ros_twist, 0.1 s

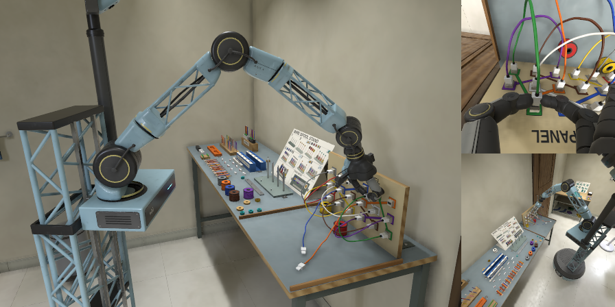R 901 181 198, 34 22 -91, -47 88 4, 11, tips 0 -21 157, 30 126 156, 0 14 160, -30 126 156. Base. Camera 555 -997 719, -12 95 -29, 99 11 -4

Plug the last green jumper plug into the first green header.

twist: {linear: {x: 0.023, y: 0.010, z: -0.007}, angular: {x: 0.00, y: 0.00, z: 0.00}}
gripper: {position: 0.000}
thumb: {thumb_x: 0.000, thumb_y: 0.000, thumb_z: 0.000}
index: {index_x: 0.000, index_y: 0.000, index_z: 0.000}
middle: {middle_x: 0.000, middle_y: 0.000, middle_z: 0.000}
ring: {ring_x: 0.000, ring_y: 0.000, ring_z: 0.000}
cmd_vel: {linear: {x: 0.000, y: 0.000}, angular: {z: 0.00}}
